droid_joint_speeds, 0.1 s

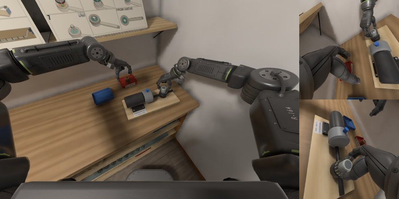R joints 91 32 -105 73 120 -48 -45, 600 -92 93, 0 -3 -100, 28 96 -2, 45, tips 13 10 105, 20 68 105, 5 67 105, -8 34 50, -17 33 45. L joints 107 45 -106 95 95 -48 11, 584 141 201, 0 0 -100, -77 64 0, 70, tips 13 2 105, 20 -81 105, 6 -80 105, -8 -34 56, -17 -33 50. Torso joints 729. Base. Head 0 50. Camera 130 1 545, 64 0 -77, 0 -100 0

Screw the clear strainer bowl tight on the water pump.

[0.79, -0.20, -1.17, 0.62, -1.35, 0.88, 3.05, 0.62, 0.000, 0.000, 0.000, 0.000, 0.000, 0.000, 0.000, 0.000, 0.000, 0.000, 0.000, 0.000, 0.000, 0.000, 0.000, 0.00, 0.01, 0.00, 0.01, -0.01, 0.01, 0.00, 0.14, 0.000, 0.000, 0.000, 0.000, 0.000, 0.000, 0.000, 0.000, 0.000, 0.000, 0.000, 0.000, 0.000, 0.000, 0.000, 0.003, 0.000, 0.000, 0.00, 0.00, 0.00]
